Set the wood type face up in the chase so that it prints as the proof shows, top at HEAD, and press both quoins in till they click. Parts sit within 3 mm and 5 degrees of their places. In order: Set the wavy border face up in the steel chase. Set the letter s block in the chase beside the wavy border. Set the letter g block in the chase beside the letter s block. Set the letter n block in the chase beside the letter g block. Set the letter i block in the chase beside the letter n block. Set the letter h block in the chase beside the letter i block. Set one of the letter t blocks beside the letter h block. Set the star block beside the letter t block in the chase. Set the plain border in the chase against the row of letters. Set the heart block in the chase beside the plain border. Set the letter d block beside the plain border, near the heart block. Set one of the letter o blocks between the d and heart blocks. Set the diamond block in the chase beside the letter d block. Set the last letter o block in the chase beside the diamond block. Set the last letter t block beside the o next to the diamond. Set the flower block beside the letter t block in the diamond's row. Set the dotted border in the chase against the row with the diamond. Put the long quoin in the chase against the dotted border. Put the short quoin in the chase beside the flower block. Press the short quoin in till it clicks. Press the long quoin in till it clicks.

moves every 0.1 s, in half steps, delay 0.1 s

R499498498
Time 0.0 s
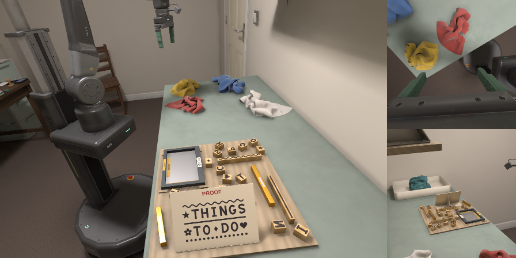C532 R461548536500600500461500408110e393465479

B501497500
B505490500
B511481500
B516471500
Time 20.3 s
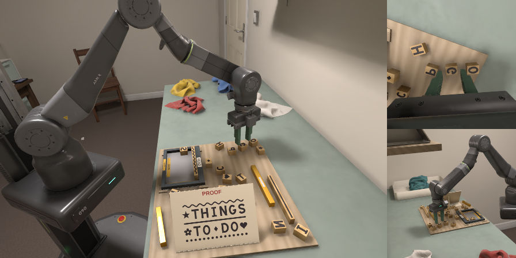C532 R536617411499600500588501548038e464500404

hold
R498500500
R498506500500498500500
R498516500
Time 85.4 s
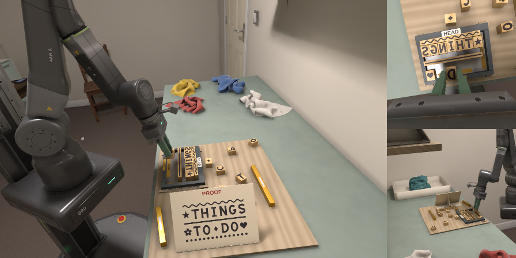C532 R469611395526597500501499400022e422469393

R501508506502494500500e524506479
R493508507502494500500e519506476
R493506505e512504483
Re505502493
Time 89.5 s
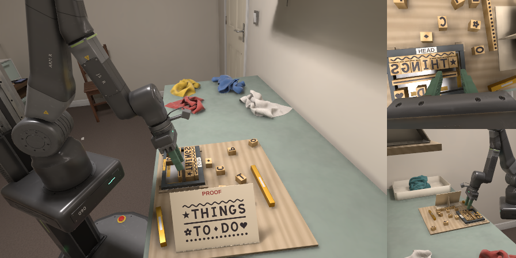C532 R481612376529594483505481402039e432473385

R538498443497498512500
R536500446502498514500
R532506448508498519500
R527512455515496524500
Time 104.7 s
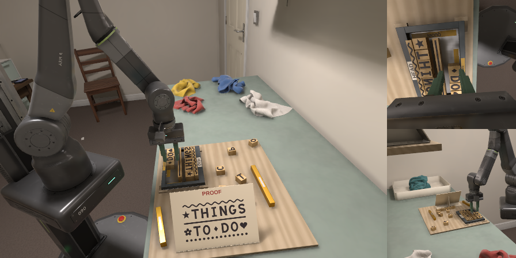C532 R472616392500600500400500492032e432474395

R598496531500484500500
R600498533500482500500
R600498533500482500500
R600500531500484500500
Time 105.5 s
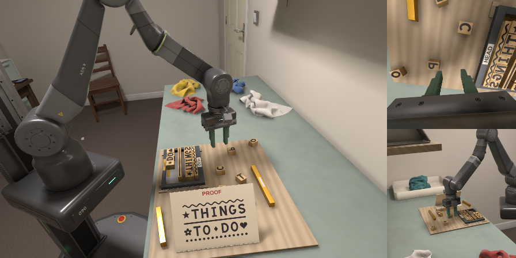C532 R516614407500600500405500468039e453488402

R598500531500484498500
R592500530500486498500
R582504527500488498500
R558508517502492498500
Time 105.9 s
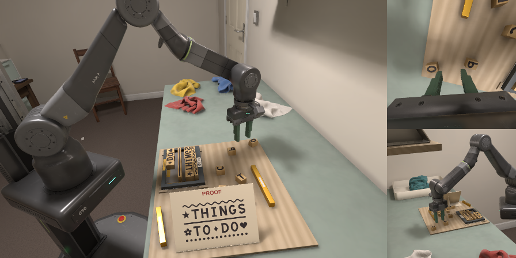C532 R536615413500600500410499457039e464501405

R531512510
R513506505
hold
R498498498
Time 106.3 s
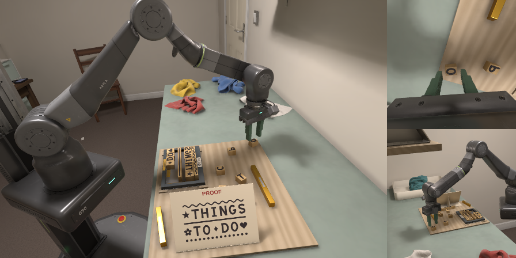C532 R547617417500600500412500453039e470508407

R498498498500498500500
hold
hold
hold
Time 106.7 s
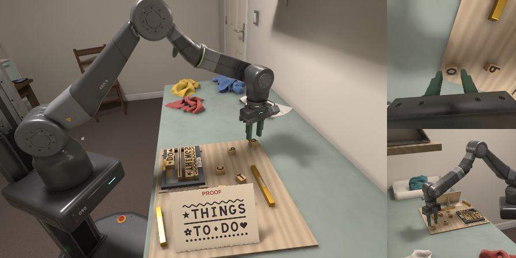C532 R547617417500600500412500452039e470508407

hold
hold
R496496498
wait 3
R498508500500502500500
R498516502
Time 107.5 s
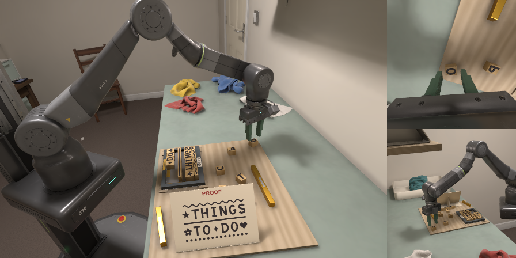C532 R547617417500600500412500452039e470508407

R498520502
R498520500
R498514498
R498506498
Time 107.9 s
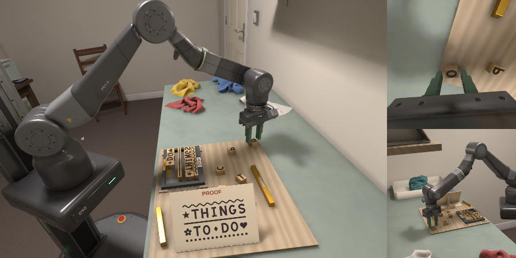C532 R547621417500600500412500453039e471510408

hold
hold
R498496498500500500487
hold
R498498500
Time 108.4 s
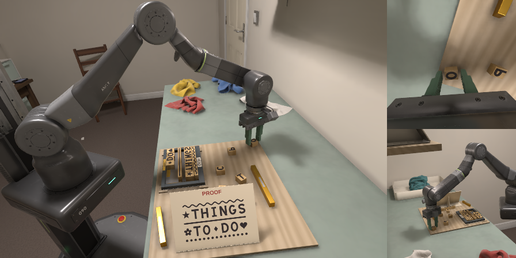C532 R547622417500600500412500453039e471511408

hold
hold
hold
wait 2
R498470498
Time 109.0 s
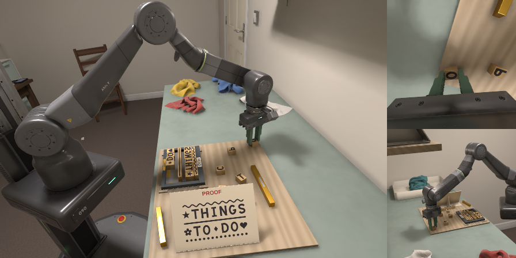C532 R547622417500600500412500453028e472511408

R491444495
R462442484500506498500
R428456470500510500500
R407472462500512500500
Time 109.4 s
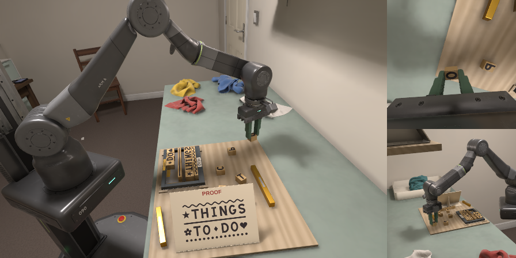C532 R544614416500600500411500455028e467504406

R399490459500516500500
R396498457500518500500
R396498457500516500500
R396498457500516500500
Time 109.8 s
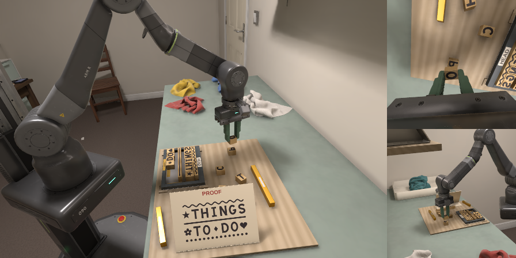C532 R523611407501600500406501465028e454489401

R396498457500516502500
R396498457500516502500
R398498457498516500500
R398498457498516500500
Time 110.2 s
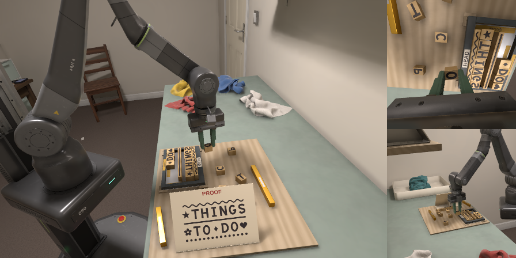C532 R500610398500600501403500477028e442479396

R399500459500516502500
R403504461500514502500
R413508464500512500500
R439514475500508500500
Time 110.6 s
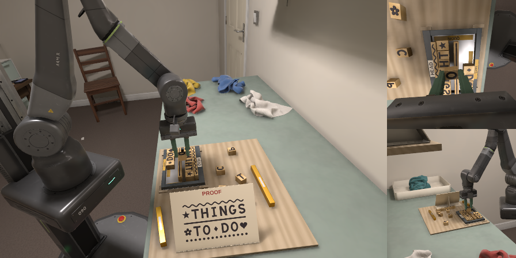C532 R478611389500600500401500489028e431473392

R466518486
R487512493
R496504498
hold
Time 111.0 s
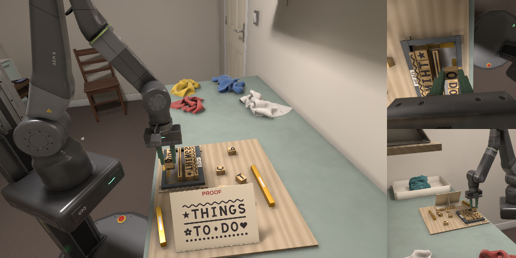C532 R469614385500600500400500492028e429472390

R500498500500502500500
hold
R498500498500500500500
R498502498
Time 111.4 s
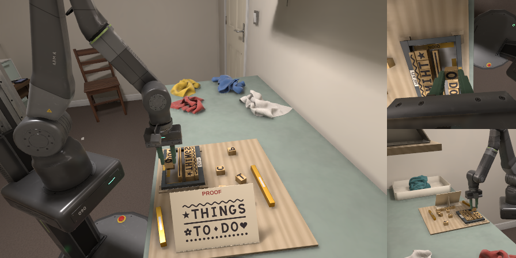C532 R469614385500600500400500493028e429472391

R500512500
R500522500
R498528502
R498526502502500500500
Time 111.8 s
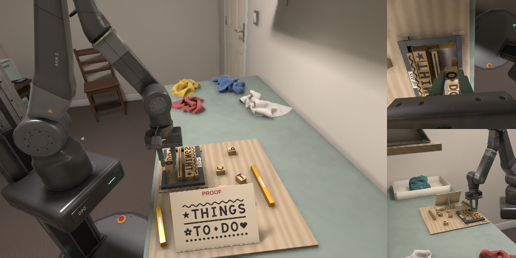C532 R469616385500600500400500493028e432473391

R498516502
R500508500500500500505
hold
hold
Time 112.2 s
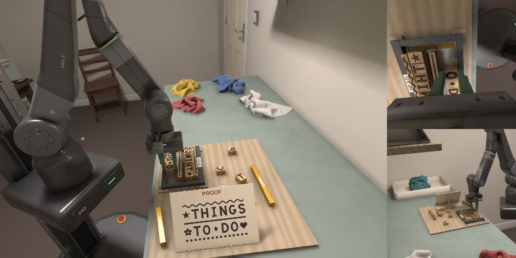C532 R469621386500600501400500493028e437476393

hold
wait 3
R498500500
hold
hold
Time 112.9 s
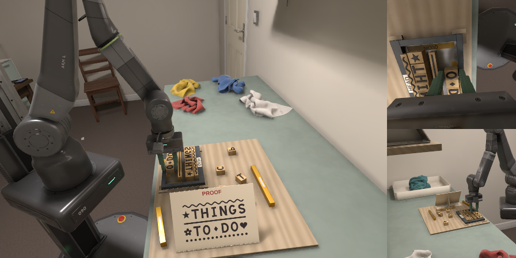C532 R469621386500600500400500493033e437476393

hold
hold
hold
R500500498
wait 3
R498482500
R504464498500496500500
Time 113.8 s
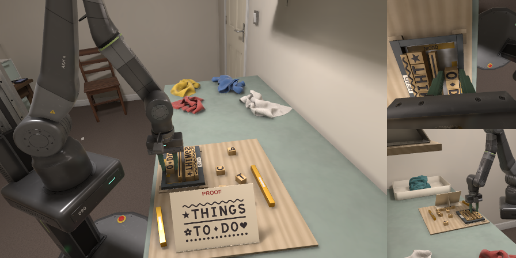C532 R469621386500600500400500493033e437476393

R531466490500472500500
R562476483500444500505
R580488479500424500500
R582496477500412500500
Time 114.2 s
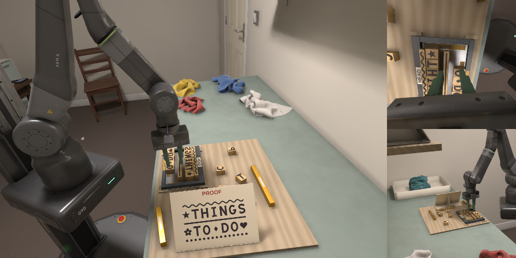C532 R476615384500600500404500471033e434474390

R582500477500408500500
R584500478500408498500
R584498478500408498500
R582498479500408500500
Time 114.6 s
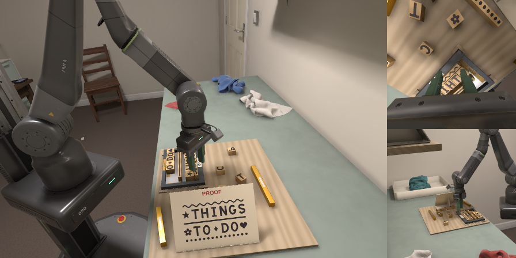C532 R495614379500600501444500417038e444479387

R582498477500408500500
R582500477500408498500
R576502479500414498500
R568504482500424498500
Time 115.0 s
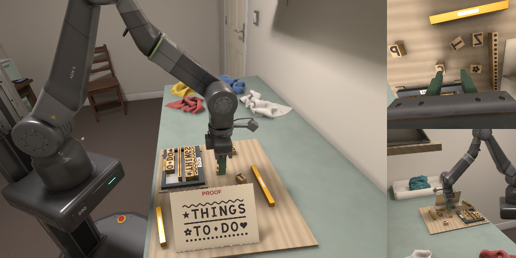C532 R514614374499600501512501401038e454486384

R551508486500448498500
R531512490500474498500
R514508496
hold
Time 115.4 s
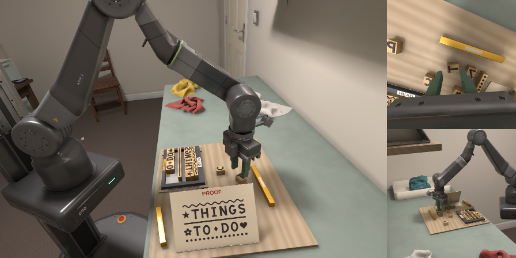C532 R526617371500600500550501414038e461493383

R498498500500500500500
hold
hold
R498508498
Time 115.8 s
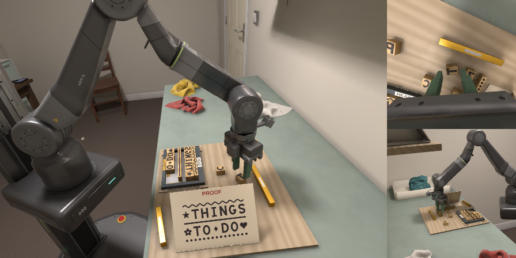C532 R527617371500600500551500414038e462493383

R498518498
R498522498
R498520498
R498512498
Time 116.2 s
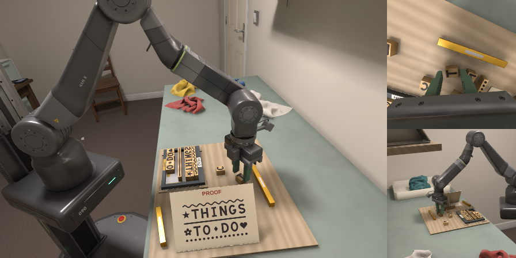C532 R527620371499600500551501414038e464495383

R498504500
R498500500
R498500500500500500487
hold
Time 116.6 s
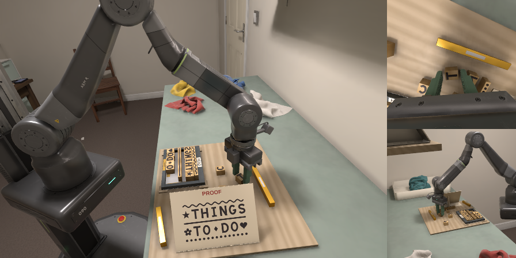C532 R527622371500600500551500414038e465496383

hold
hold
R498498498
hold
hold
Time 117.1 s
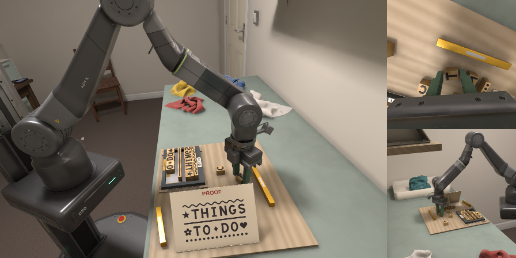C532 R527623371499600500551500414028e465496383

hold
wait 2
R498472500
R492446501500506498500
R466442504500532498500
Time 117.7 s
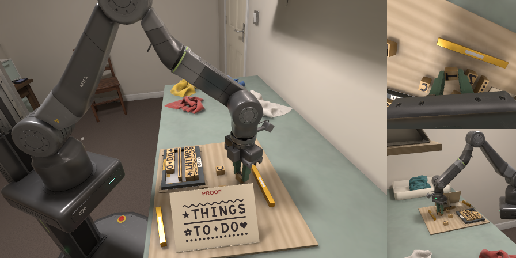C532 R527619371500600500550500414028e464495383

R437456509500560500500
R419476511500578500500
R413490512500588500500
R413496512500590502500
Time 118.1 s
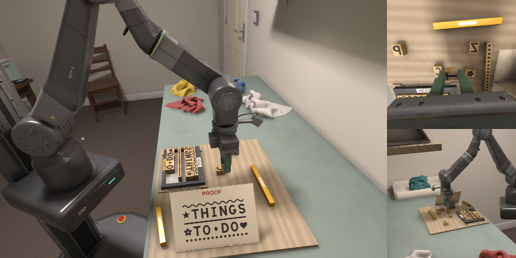C532 R513611373500600500504500400028e452485384

R413498512502590502500
R413500514500592500500
R413498514500592500500
R413498512500590500500
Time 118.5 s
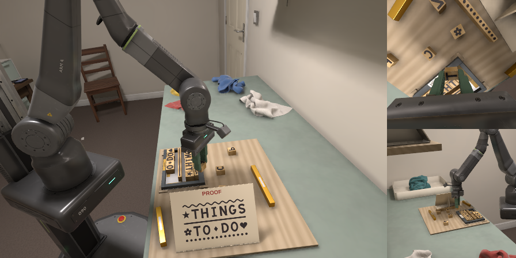C532 R494611376500600500439500421028e442478385

R413500512500590500500
R417504512500586500500
R427508510502574500500
R449514508502550500500
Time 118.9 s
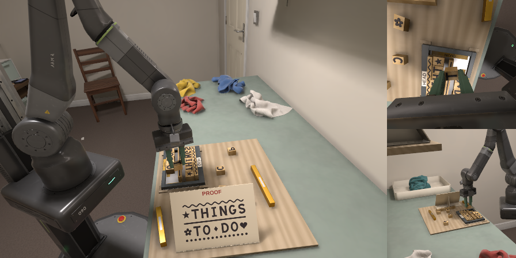C532 R475612379501600500403500475028e431472387

R470518503500524502500
R486512502500508502500
R496504500
hold
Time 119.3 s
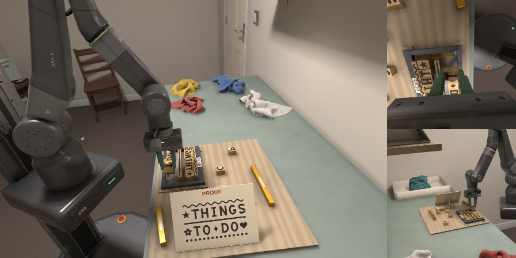C532 R470614379500600500400500493028e431472388

R500500498500500500500
R498502498
R498512500
R500522500
R500526500
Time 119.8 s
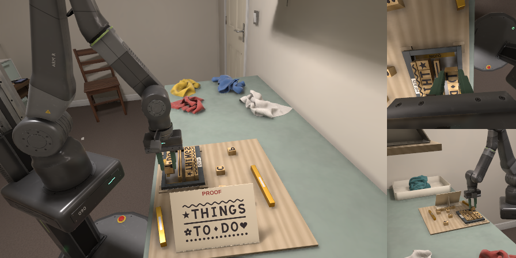C532 R470615379500600500400500493028e432473388

R498526500
R498518502
R498508502500500500504
R498502500
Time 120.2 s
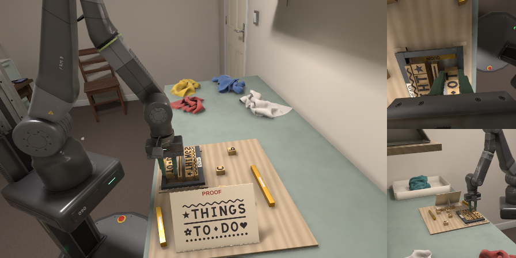C532 R470621380500600500400500493028e438476390

hold
hold
hold
hold
R500480500
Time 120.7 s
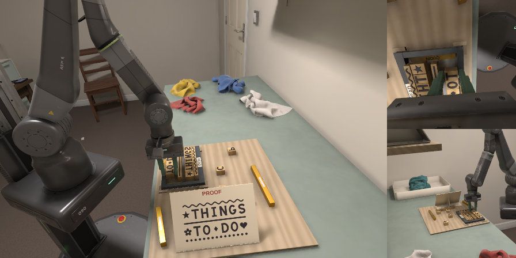C532 R470622380500600500400500493032e439476390

R506462497500496498500
R532464482500470498500
R563476467500440500507
R584488456500420502500
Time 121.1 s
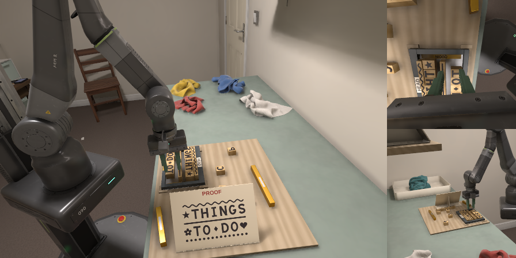C532 R475615377501600500403501477032e434474387

R591496453500410500500
R591500453500406500500
R590500456500406500500
R586502456500410498500
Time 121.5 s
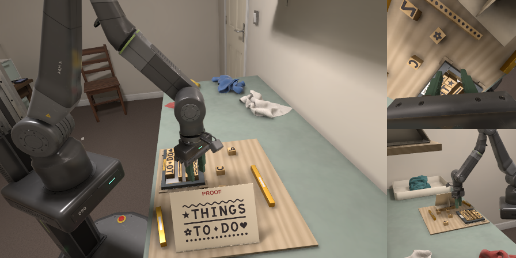C532 R493614369500600501433500426039e443478382

R576504459500420498500
R555508472498446498500
R532512484498472498500
R511508493500488498500
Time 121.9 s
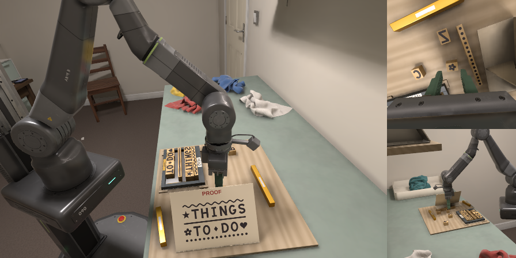C532 R510616360500600500486500401039e453485377

hold
R498498500500500500500
hold
hold
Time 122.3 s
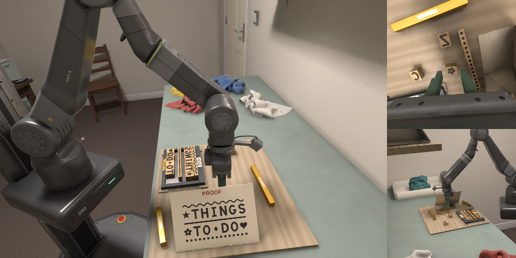C532 R511617359500600500489500401039e455487377

R498508500
R498518500
R498522500500498500500
R498520500
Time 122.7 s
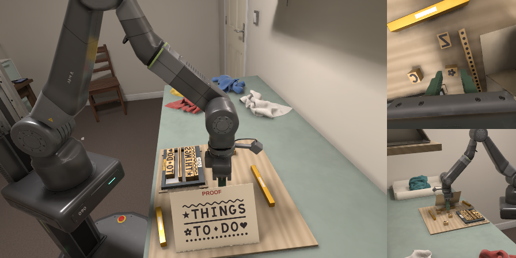C532 R511619359500600500489500401039e456488377

R498514500
R498506498
hold
hold
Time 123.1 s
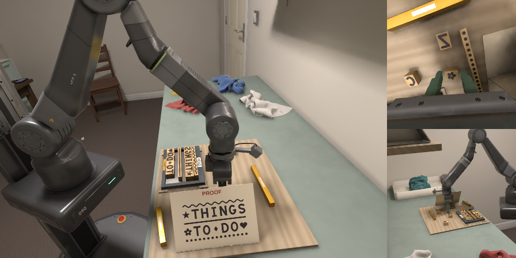C532 R511622359500600500490500401039e458490377

R498498500500500500487
hold
hold
hold
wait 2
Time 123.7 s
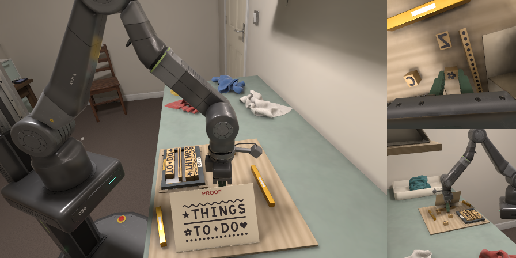C532 R511622359500600500490500401028e458490377

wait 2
R498472500
R494446501500496498500
R469444510500466498500
R444458519500434500500
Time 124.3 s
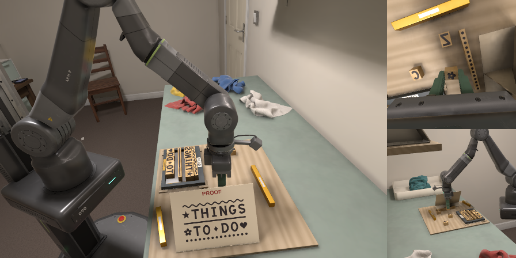C532 R510615360501600500495500400028e454486377

R430474524500416502500
R427490527500410500500
R427498527500410500500
R424498525500408500500
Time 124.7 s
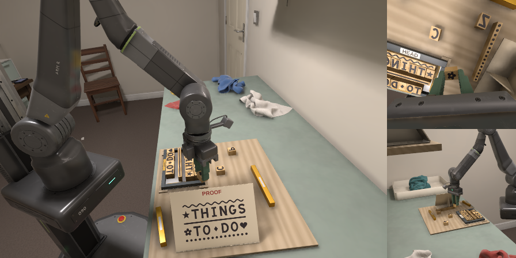C532 R495611365500600500556500417028e443478380

R424498525500408500500
R426500525500410500500
R430504524500414502500
R438508521500424502500
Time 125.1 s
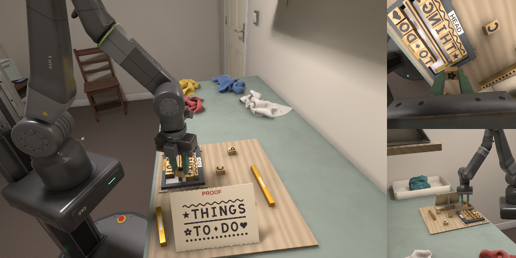C532 R479611371500600500596500472028e433473382

R455514515500448500500
R473518509500472500500
R486512504500488500500
R496504500
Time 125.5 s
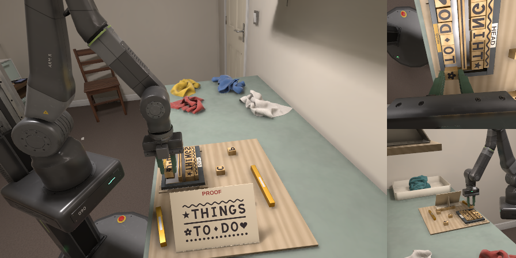C532 R470614374500600500600500507028e431472385

hold
hold
R500512498
R500524498498500500500
R500528500
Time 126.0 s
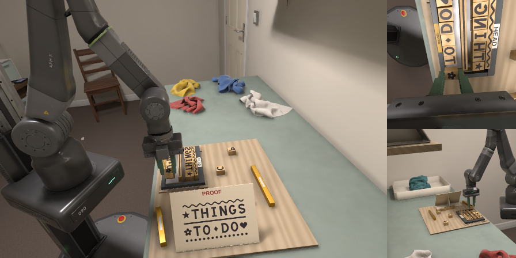C532 R470615374500600500600500507028e433473385

R498526502
R496518502
R498508500500500500505
R498502500
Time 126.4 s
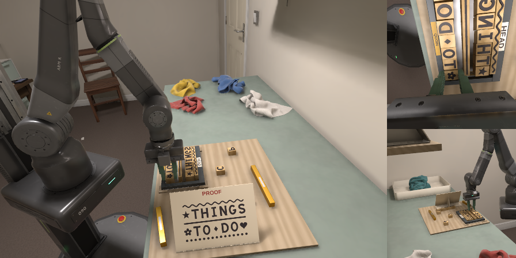C532 R470621374500600499600500507028e439476386

hold
hold
hold
hold
R500480500
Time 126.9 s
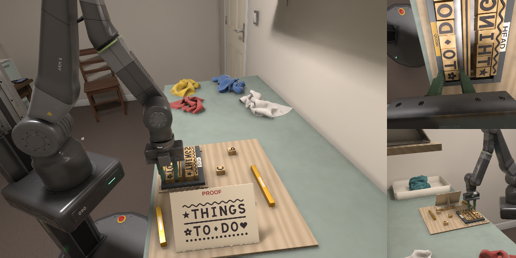C532 R470621374500600499600501507033e439476387

R504462498500504498500
R526460485499526492500
R553468472501550488489
R570482462498568484500
